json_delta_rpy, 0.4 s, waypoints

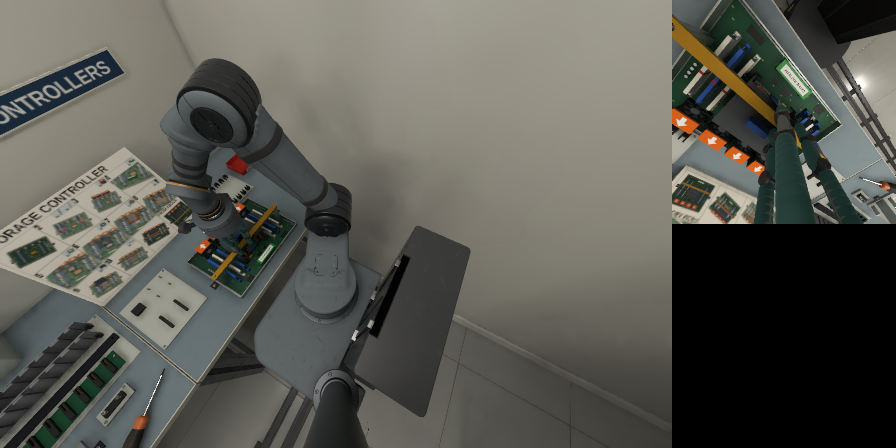R 396 -13 87, -1 0 -100, -100 -1 1, 35. Base. Camera -27 110 751, 25 -44 -86, -87 -49 0

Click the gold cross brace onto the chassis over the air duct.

{"arm": {"position": {"x": -0.7, "y": -0.4, "z": 38.6}, "grip": 0.60}, "base": {"forward": 0.0, "left": -0.1, "turn_left": 0.0}}
